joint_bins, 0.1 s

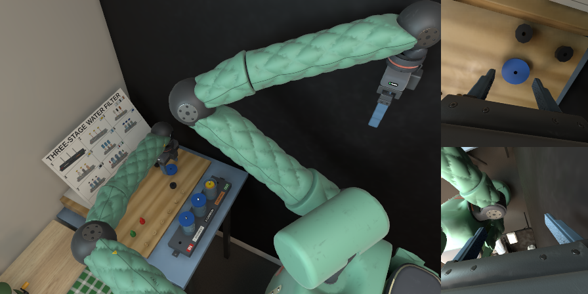R joints 124 -12 23 125 13 110 27, 103 -366 1523, 0 0 -100, 0 -100 0, 110. L joints 95 -1 -102 77 -83 80 -100, 768 -274 939, -1 0 -100, 6 -100 0, 71. Torso joints 651. Base. Camera 133 316 2059, 34 -54 -77, -86 -51 -2

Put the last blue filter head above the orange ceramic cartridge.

128 128 128 128 128 128 128 255 128 128 128 128 128 128 128 164 128 128 128 128
